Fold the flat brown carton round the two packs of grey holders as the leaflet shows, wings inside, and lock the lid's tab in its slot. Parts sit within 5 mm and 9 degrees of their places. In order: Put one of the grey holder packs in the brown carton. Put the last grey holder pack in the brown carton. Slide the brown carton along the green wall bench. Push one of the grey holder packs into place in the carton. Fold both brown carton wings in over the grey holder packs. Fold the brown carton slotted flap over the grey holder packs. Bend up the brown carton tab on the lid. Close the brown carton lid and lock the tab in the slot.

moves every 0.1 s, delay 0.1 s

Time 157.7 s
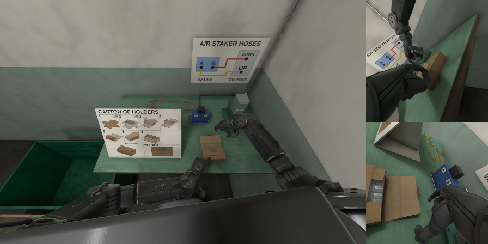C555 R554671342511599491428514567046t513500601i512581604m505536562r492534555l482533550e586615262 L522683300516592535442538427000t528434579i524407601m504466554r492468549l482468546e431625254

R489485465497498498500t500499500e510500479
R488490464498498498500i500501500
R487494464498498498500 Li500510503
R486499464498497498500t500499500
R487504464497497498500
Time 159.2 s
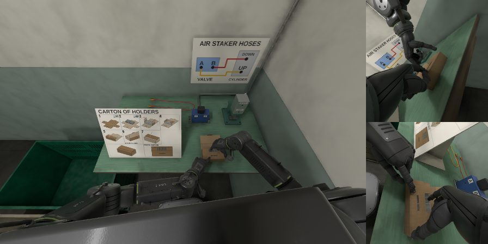C555 R544676314519597485424524561052t512495604i513584606m505536562r492534555l482533550e590617244 L522682300517592535442538428000t528434579i524407602m504466554r492468549l482468546e431625255

Li500510502
R498501497 Li500509502
R498500497
R498498498
R499492500 Li500510503
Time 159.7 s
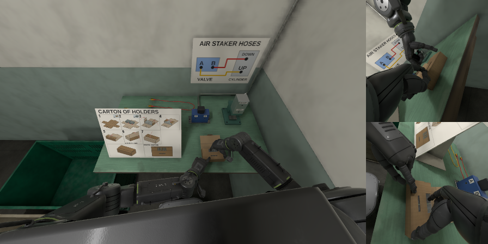C555 R544677314518597485424523561052t512495604i512583605m505536562r492534555l482533550e589617244 L522683300517592535442538428000t528434579i524408602m504466554r492468549l482468546e431625255

R500482503i501500499
R501480504i501500500
R500485503i500501500
hold
hold
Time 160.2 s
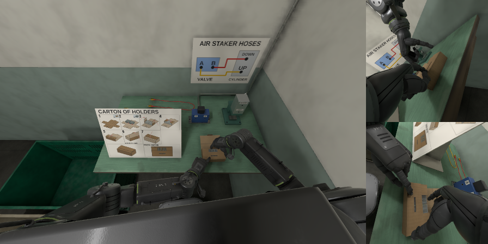C555 R544672315519597485424524561053t512495604i513584605m505536562r492534555l482533550e591616245 L522683300517592535442538428000t528434579i524408602m504466554r492468549l482468546e431625255

Ri500499500
hold
R500500501t500503500i500499500 Li500510504
R503500511501501501500t500507496i500494495
R507500523t500512490i500488488
R509499532502502502500t500511487i500489486 Li500509503
